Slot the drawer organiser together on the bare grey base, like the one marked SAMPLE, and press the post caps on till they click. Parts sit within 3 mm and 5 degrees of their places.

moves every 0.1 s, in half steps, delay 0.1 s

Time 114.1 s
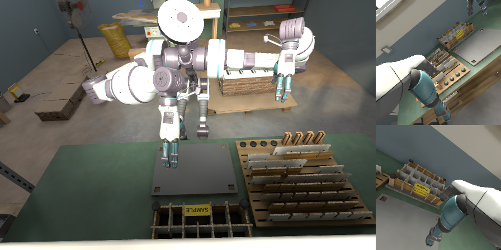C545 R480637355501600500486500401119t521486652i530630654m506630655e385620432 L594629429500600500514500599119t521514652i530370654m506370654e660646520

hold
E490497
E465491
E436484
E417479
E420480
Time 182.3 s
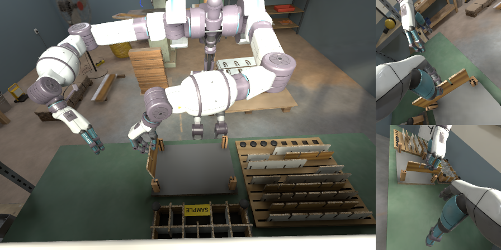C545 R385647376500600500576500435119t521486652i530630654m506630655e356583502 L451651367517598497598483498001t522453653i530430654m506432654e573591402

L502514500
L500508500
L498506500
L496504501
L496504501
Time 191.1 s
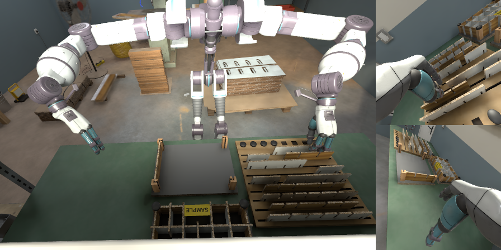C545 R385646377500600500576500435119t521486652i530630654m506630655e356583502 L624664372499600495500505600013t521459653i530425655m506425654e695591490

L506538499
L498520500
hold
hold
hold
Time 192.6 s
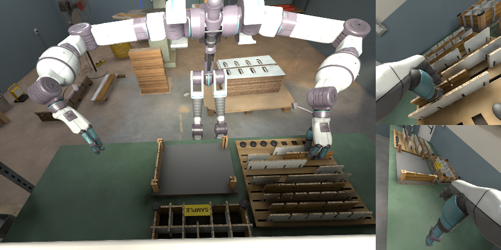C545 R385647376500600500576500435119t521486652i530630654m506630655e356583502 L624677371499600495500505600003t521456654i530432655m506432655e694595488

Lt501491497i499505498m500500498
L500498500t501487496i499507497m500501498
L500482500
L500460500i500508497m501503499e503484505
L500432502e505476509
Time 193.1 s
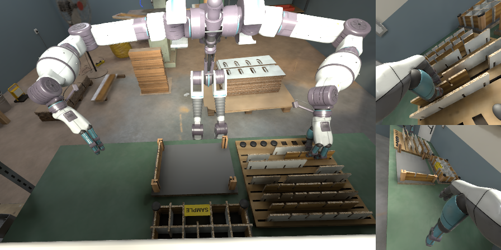C545 R385647376500600500576500435119t521486652i530630654m506630655e356583502 L625673371499600495500505600001t521454653i530433654m506432654e695594489

L498410502e505472509
L490396500
L476396498502504500500
L450426495504518499500
L424462495506532499500
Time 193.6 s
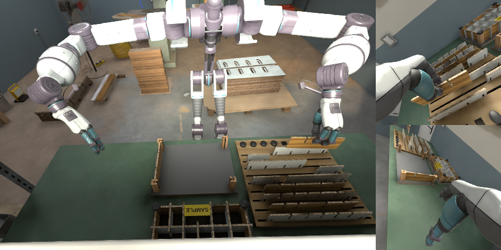C545 R385646376500600500576500435119t521486652i530630654m506630655e356583502 L619648371499600496505504600001t521454653i530433654m506431654e695588488

L414488493507540497500
L416496491505544497500e482502444
L418500493506546499500
L420498494506546499500
L418498493505546497500
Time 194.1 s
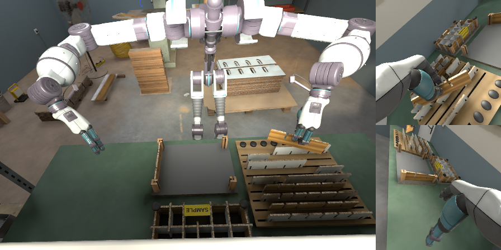C545 R385647376500600500576500435119t521486652i530630654m506630655e356583502 L598647370501600501541498591001t521454653i530433654m506431654e691590476

L418500493505544497500
L418502493505544497500e465504433
L418500495505546497500e460502430
L418498495505546495500e456504427
L418502495505544495500e450508426
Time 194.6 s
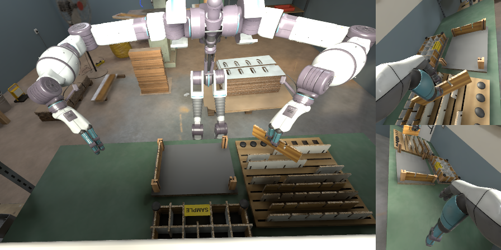C545 R385647376500600500576500435119t521486652i530630654m506630655e356583502 L576647370506600504575493566001t521454653i530433654m506431654e681591458

L418502495503544494500e448508428
L418498495503546494500e444504429
L417500497503546494500e438506428
L416498495501544496500e433504431
L415504497501544494500e429506432
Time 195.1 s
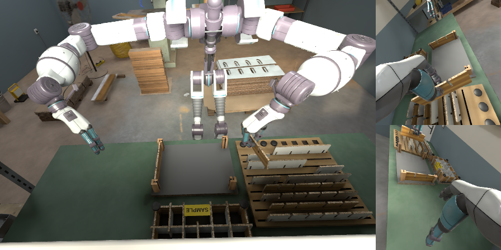C545 R385647376500600500576500435119t521486652i530630654m506630655e356583502 L554647369514599502595486528001t521454653i530433654m506431654e666593438

L415502497501542494500e426504434
L417510497501530496500e431506443
L426514495500516498500
L450514497
L474520499t502489497i499507498
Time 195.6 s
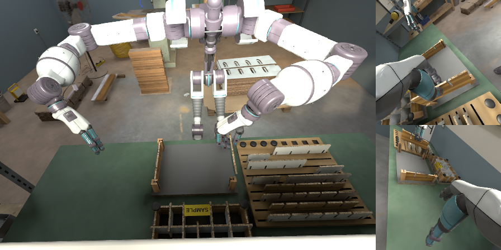C545 R385647376500600500576500435119t521486652i530630654m506630655e356583502 L533649368517598498598483501001t521454653i530433654m506431654e647595422

L492514501
hold
hold
hold
L500508500499496504500
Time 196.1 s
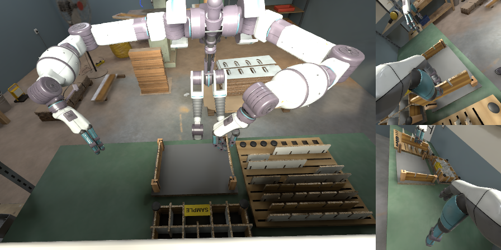C545 R385647376500600500576500435119t521486652i530630654m506630655e356583502 L531651368517599498599483501001t521454653i529433655m506431654e644596421

L502516500499492506500
L504516501
L502510498
L500510500
L498508500
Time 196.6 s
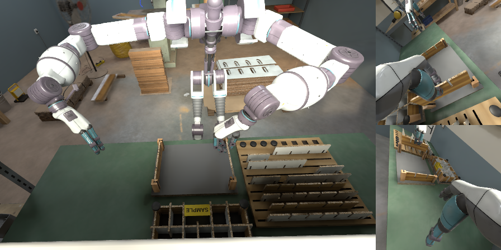C545 R386646376500600500576500435119t521486652i530630654m506630655e356583502 L531655368514599499599486505001t521454653i529433655m506431654e646599422

L498504500
L496502499
L494502501
L494502501
L500502500
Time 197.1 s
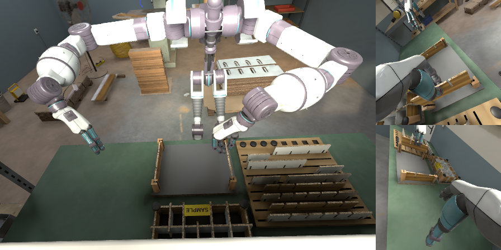C545 R385647376500600500576500435119t521486652i530630654m506630655e356583502 L530656368515599499599485505001t521454653i529433655m506431654e645600422

L504502501
hold
hold
hold
L502500500500498500500
L504500501502496500500
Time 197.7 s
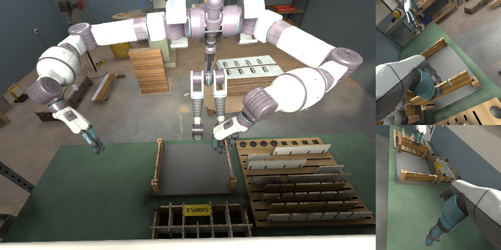C545 R385647376500600500576500435119t521486652i530630654m506630655e356583502 L530656368515599499599486505001t521454653i529433655m506431654e645600422

L504500503
L501500504
L500500502502500500500
L500502500
L498502498502502500500
